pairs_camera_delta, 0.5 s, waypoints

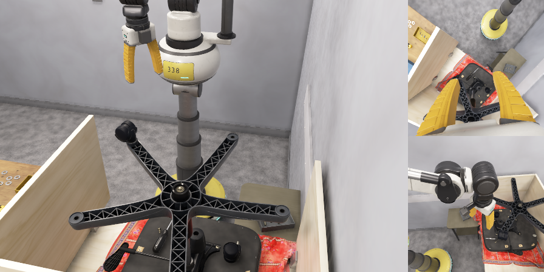R -188 -189 1142, 2 80 61, 81 -36 46, 80. Camera 1889, 0 -82 -57

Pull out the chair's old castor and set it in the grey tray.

position x=-60 y=+130 z=-50 rotation rx=+0.2 ry=-22.1 rz=-16.8 grip=-1
